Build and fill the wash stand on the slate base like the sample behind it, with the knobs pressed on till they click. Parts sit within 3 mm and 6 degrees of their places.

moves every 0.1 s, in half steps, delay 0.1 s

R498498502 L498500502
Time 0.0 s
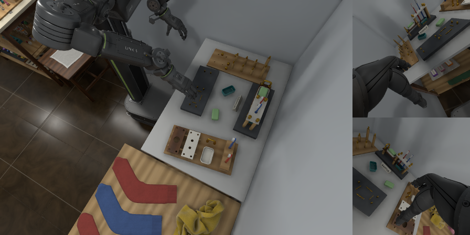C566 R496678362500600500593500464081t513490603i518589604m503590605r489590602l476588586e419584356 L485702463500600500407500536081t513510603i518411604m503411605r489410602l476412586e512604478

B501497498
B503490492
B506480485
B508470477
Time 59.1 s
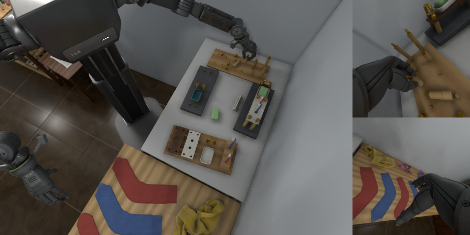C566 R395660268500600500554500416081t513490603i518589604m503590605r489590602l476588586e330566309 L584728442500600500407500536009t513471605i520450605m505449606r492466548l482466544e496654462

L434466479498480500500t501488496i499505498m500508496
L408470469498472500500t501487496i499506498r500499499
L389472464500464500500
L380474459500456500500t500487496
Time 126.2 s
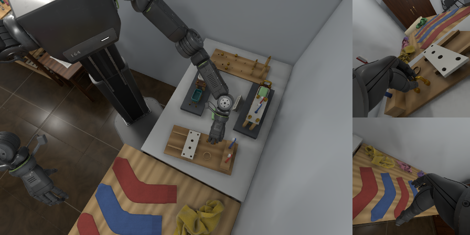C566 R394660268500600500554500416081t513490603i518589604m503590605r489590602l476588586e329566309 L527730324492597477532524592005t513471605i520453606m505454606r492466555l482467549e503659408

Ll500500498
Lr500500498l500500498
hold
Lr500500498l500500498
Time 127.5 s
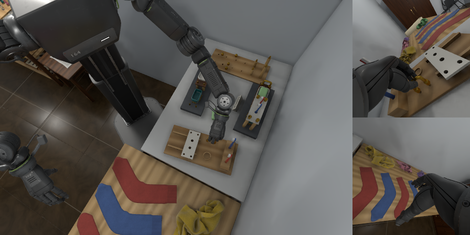C566 R394660268500600500554500416081t513490603i518589604m503590605r489590602l476588586e329566309 L527727324492597477532524592004t512470604i520453605m505454605r491465548l482465543e504659411

L500464522
L500456547500502500500
L501450579e530474596
L500446608
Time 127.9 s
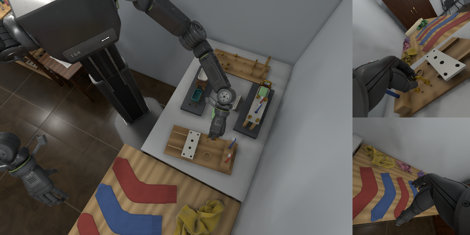C566 R394660268500600500554500416081t513490603i518589604m503590605r489590602l476588586e329566309 L527721328493597477532524592004t512470604i520453605m505454605r491465547l482465543e506658417

L501450626500504502500
L500454636
L501460640500504502500
L501464642
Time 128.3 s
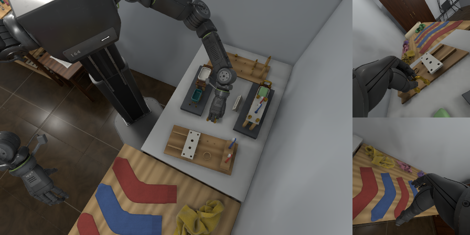C566 R394660268500600500554500416081t513490603i518589604m503590605r489590602l476588586e329566309 L527713349492597477533524591004t512470604i520453605m505454605r491465547l482465543e511651438

L502466644500504500500
L502470644e499414602
L502472644500504500500e497410590
L502476644500504502500
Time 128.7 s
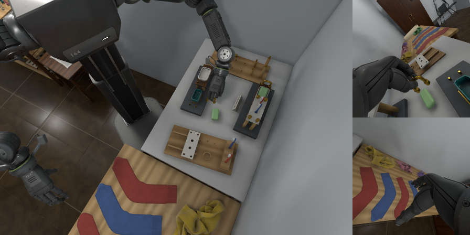C566 R395660268500600500554500416081t513490603i518589604m503590605r489590602l476588586e329566309 L528707372492597477535524591004t512470604i520453605m505454605r491465547l482465543e511639458

L499478642500506502500
L499482642e446466580
L502486644500504500500e420504580
L505490649e399532576
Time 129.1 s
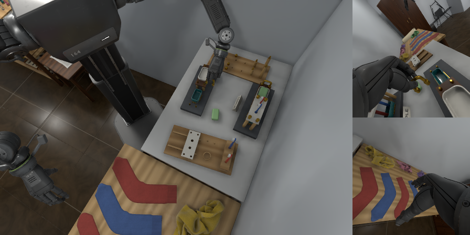C566 R395660268500600500554500416081t513490603i518589604m503590605r489590602l476588586e329566309 L527704396490597477537525590004t512470604i520453605m505454605r491465547l482465543e507626472

L504496647502502500500e400544559
L503506637502502500500
L500518611
L501530577
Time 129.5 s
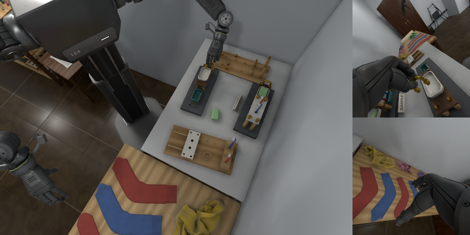C566 R394660268500600500554500416081t513490603i518589604m503590605r489590602l476588586e330566309 L528704419490597477538525589004t512470604i520453605m505454605r491465547l482465543e491632483

L502532546
L500526522
L500516510
hold
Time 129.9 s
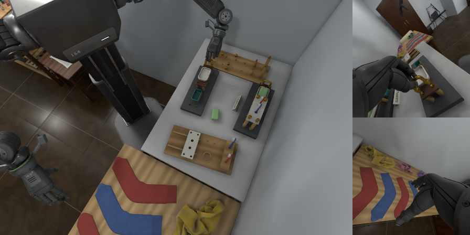C566 R395660268500600500554500416081t513490603i518589604m503590605r489590602l476588586e330566309 L529708426490597478539524589004t512470604i520453605m505454605r491465547l482465543e488635484

hold
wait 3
L496500501502502498500
L494500499505504495500
L494504499505504493500
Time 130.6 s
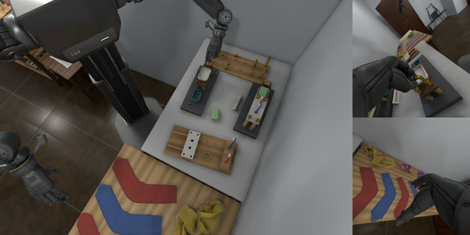C566 R395660268500600500554500416081t513490603i518589604m503590605r489590602l476588586e330566309 L529709427490597478539524589004t512470604i520453605m505454605r491465547l482465543e488635484

L496508499
L496512501
L498512500
L498512502
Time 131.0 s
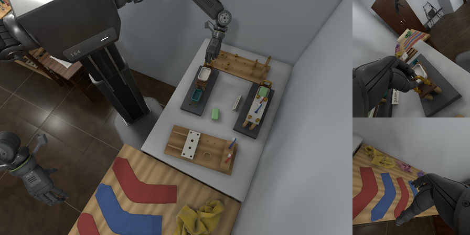C566 R395660268500600500554500416081t513490603i518589604m503590605r489590602l476588586e330566309 L528710426493598480541521589004t512470604i520453605m505454605r491465547l482465543e488635484

L498512502
L498510502
L498506500
Lt499491497m500504498
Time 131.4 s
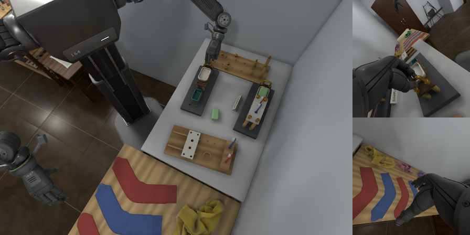C566 R395660268500600500554500416081t513490603i518589604m503590605r489590602l476588586e330566309 L528713426493598480541521589004t512470604i520453605m505454605r491465547l482465543e488637483

hold
hold
hold
Lt500495499i500502499m500502499
Lt501500500i500501500m500501500
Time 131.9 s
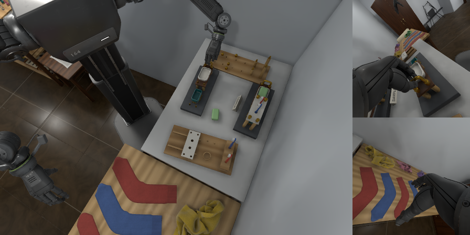C566 R395660268500600500554500416081t513490603i518589604m503590605r489590602l476588586e330566309 L528713426493598480541521589004t512470604i520453605m505453606r491465547l482465543e488637483

Lt500501500i500499500m500499500
Lt500501500i500498500m500498500
Lt500502500i500497500m500497500
Lt500502500i500497500m500497500
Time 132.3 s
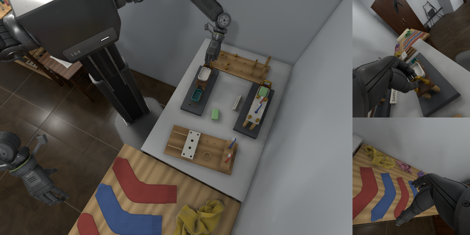C566 R395660268500600500554500416081t513490603i518589604m503590605r489590602l476588586e330566309 L528713426493598480541521589008t512472605i520452605m505451606r491465547l482465543e488637483

Lt500504500i500496500m500495500r500500501l500500501
Lt500503500i500496500r500501505l500501504
Lt501501500
Lr500501503l500501502
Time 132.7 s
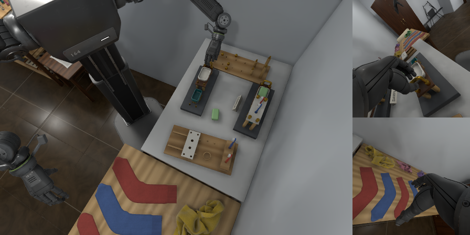C566 R395660268500600500554500416081t513490603i518589604m503590605r489590602l476588586e330566309 L528713426493598480541521589017t512476605i520447605m505447606r492465550l482466546e488637483

Lr500500502l500500501
Ll500500501
L498492502r500500502
L498482502l501500501
L496466499500498500500r500500502l501500501
L492452491500494500500l500500501e481486517
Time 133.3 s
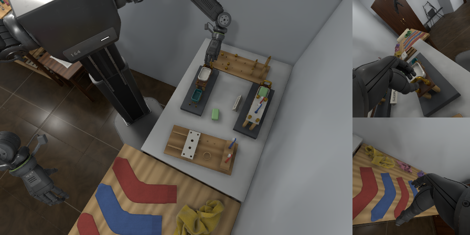C566 R395660268500600500554500416081t513490603i518589604m503590605r489590602l476588586e330566309 L528712426493598480541521589017t513475605i520446605m505446606r492466554l482467548e488636483

L485444470498488500500l500500501e463504518
L472446444496480501500l500500501e445530511
L459452414494474501500t500505500i500495500m500495499e440544504
L451458390492466499500
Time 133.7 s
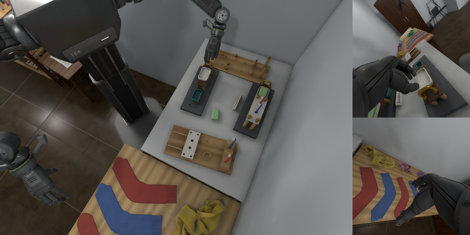C566 R395660268500600500554500416081t513490603i518589604m503590605r489590602l476588586e330566309 L526704422494598480536521591017t513475605i520446605m505446606r492466555l482467549e483636486

L447466377492462499500
L444472371492458499500t500501500m500499500
L442476370490456500500
L440478368490456500500
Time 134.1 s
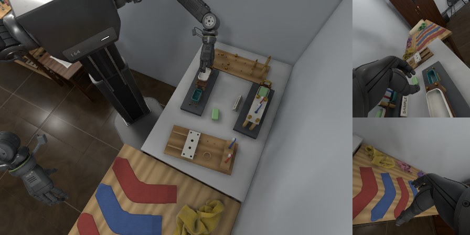C566 R394660268500600500554500416081t513490603i518589604m503590605r489590602l476588586e330566309 L518698403499597476516524596026t513480605i520441605m505441605r492466555l482467550e476641486

L438482368488456500500e479566461
L437484366488456500500e440614429
L439486366488454500500
L441488364488454500500
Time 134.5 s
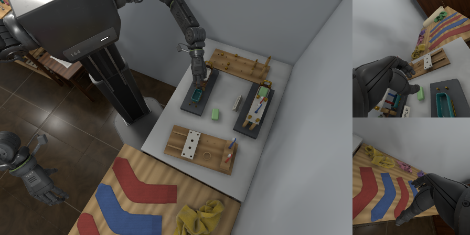C566 R395660268500600500554500416081t513490603i518589604m503590605r489590602l476588586e330566309 L509695381506596472492528596026t513480605i520441605m505441605r492466555l482467550e473651481

L441490364490454500500
L441494364490456500500e383594343
L444498371492460499500e410562359
L451504387494466499500e436538385
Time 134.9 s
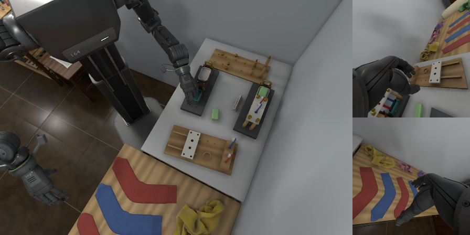C566 R394660268500600500554500416081t513490603i518589604m503590605r489590602l476588586e330566309 L499694357513594469467534588026t513480605i520441605m505441605r492466555l482467550e452673457

L464508415496474499500e455522414
L477512445496480499500e471512446
L487510472
L494508491498494498500
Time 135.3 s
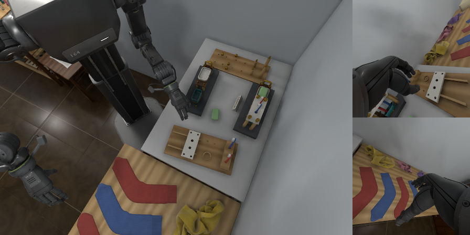C566 R394660268500600500554500416081t513490603i518589604m503590605r489590602l476588586e330566309 L492695340519593469452536580026t513480605i520441605m505441605r492466555l482467550e443678440

hold
hold
hold
hold
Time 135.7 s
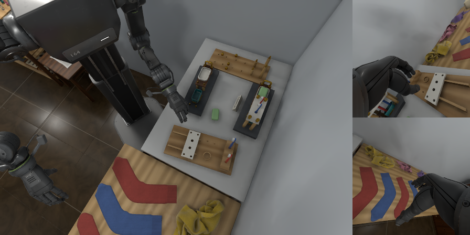C566 R394660268500600500554500416081t513490603i518589604m503590605r489590602l476588586e329566309 L491696339521593469450537578026t513480605i520441605m505441605r492466555l482467550e442678439

hold
hold
L503500506
hold
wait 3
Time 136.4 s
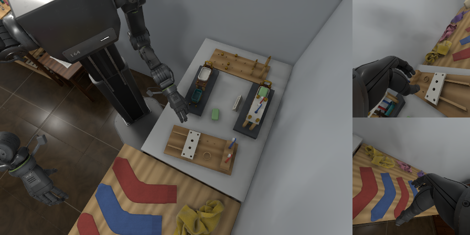C566 R394660268500600500554500416081t513490603i518589604m503590605r489590602l476588586e330566309 L492696339521593469450537578026t513480605i520441605m505441605r492466555l482467550e442678439

B500501503
B501504513
B502509528
B502513544
B502517556
